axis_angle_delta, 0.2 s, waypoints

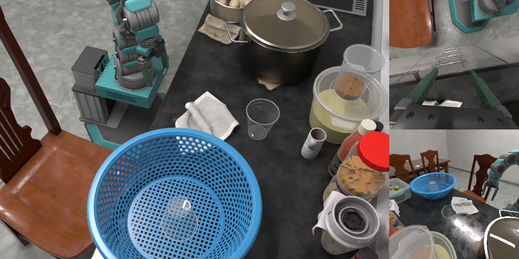R 280 -281 840, 14 3 -99, 26 96 7, 80. Camera 633 -1111 1778, -15 56 -81, 96 29 2

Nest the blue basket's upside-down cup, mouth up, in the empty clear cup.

position: 1.0 -2.4 2.5; rotation: 0.19 -0.39 -0.90 17.2
